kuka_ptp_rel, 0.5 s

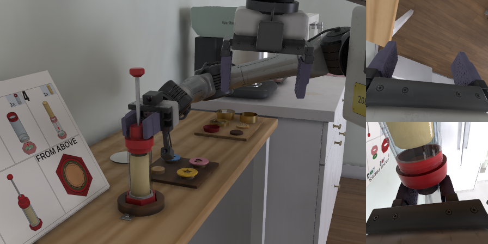R joints 67 42 -74 106 -145 12 -142, 607 -56 1056, 60 80 -9, -80 60 0, 36. L joints 113 49 -87 109 112 -98 131, 461 216 1187, 4 -9 -100, -93 37 -7, 94. Torso joints 307. Base. Camera 723 804 1312, -23 -93 -28, -97 24 -1

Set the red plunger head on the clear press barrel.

R: GRIP(56.0)
